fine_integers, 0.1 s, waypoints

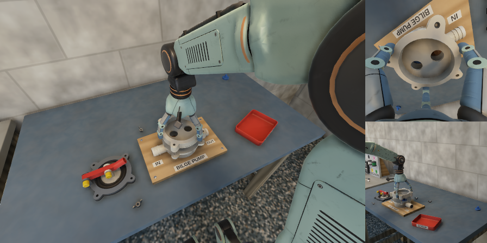R 394 32 118, 0 0 -100, 85 52 0, 134, tips 0 -74 148, 65 37 147, -66 37 147. Base. Camera 55 178 546, 62 -28 -73, -41 -91 0
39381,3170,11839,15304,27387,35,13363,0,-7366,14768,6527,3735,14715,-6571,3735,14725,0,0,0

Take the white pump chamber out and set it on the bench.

40073,2126,14408,15301,27375,67,11955,0,-6067,14983,4574,2669,15062,-4667,2677,15095,80,23,-1
